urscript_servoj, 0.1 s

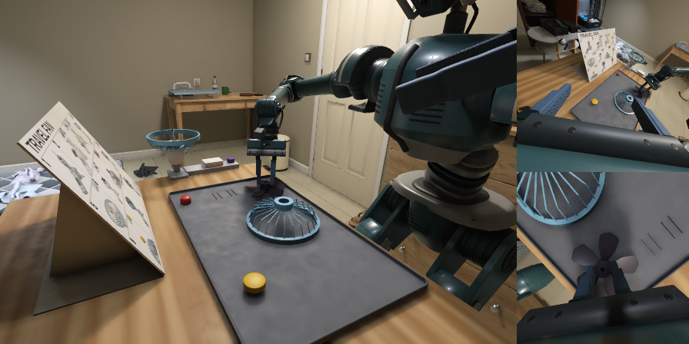R joints 50 76 -66 131 -102 68 -14, 340 -241 37, 11 27 -96, 92 -39 0, 28. L joints 31 54 19 117 -75 90 -9, 412 286 348, 51 -74 -44, -79 -60 9, 110. Torso joints 326. Base. Camera 632 473 362, -33 -87 -36, -94 35 2
servoj([0.8747, 1.3338, -1.1481, 2.2928, -1.7844, 1.1924, -0.2514]) # right
rq_move(190) # right
servoj([0.5497, 0.9474, 0.3319, 2.0480, -1.3147, 1.5675, -0.1612]) # left
rq_move(0) # left
set_torso([0.326])
set_base([0.000, 0.000, 0.0000])

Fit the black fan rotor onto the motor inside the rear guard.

servoj([0.8894, 1.3414, -1.1338, 2.3021, -1.7623, 1.2097, -0.2465]) # right
rq_move(202) # right
servoj([0.5492, 0.9472, 0.3328, 2.0482, -1.3145, 1.5677, -0.1613]) # left
